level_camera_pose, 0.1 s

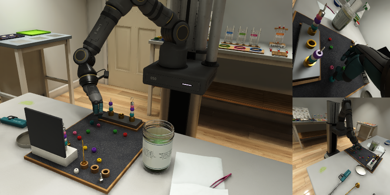R -154 408 752, 3 100 -5, 40 -5 -91, 11, tips 14 22 90, 14 56 92, 5 36 62. Base. Camera 1201, 2 40 92, 100 -4 0
R461602438503600495540495409011t500500500i500500500m500500500 B500500500

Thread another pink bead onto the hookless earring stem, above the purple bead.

R461603438502600495541495409011i500499500
